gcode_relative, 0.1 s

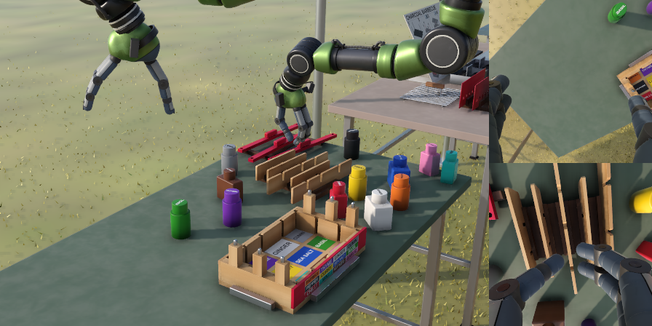R 476 -420 921, -13 -5 -99, -81 57 8, 14, tips 0 -16 145, 12 15 147, -12 15 147. L 732 87 1159, 16 -2 -99, -93 -35 -14, 126, tips 0 75 145, 12 -74 147, -12 -74 147. Base. Camera 310 1200 1529, 17 -91 -39, -98 -18 -1

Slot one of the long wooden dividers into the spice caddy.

T1 G91 G1 X0.1 Y-1.4 Z0.2 A-0.3 B-0.2 C0.4 S14.3
T2 G91 G1 X0.6 Y0.2 Z1.0 A-0.1 B-0.2 C0.2 S126.1
